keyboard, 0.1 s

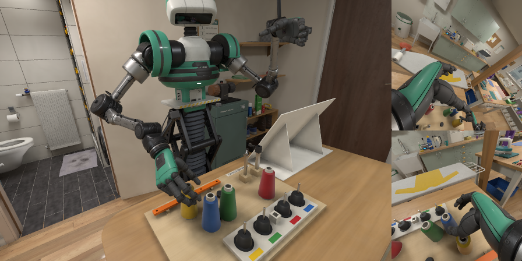R -15 323 407, 69 72 -6, -9 0 -100, 56, tips 15 11 125, 24 82 125, 6 82 125, -10 40 66, -22 39 59. L 262 -67 629, -69 29 -66, -70 -4 71, 96, tips 15 12 123, 21 -106 124, 4 -106 125, -13 -107 122, -28 -104 102. Base. Camera 464, -2 36 93, 100 5 0

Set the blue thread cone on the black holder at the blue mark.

R> d3 f3 s1 x1
